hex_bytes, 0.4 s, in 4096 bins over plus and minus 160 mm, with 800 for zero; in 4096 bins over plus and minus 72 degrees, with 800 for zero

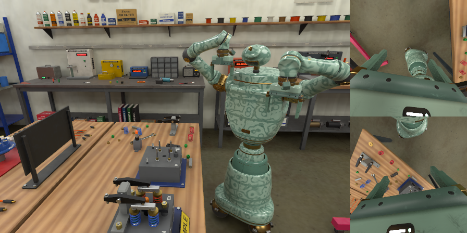R 266 216 1237, 0 100 0, 77 0 -64, 110. L 454 306 865, -1 100 0, -77 0 64, 110. Base. Camera 661, 0 35 94, 100 1 0

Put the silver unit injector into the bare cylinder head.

80080080080080080000080080080080080080000089C7C9800
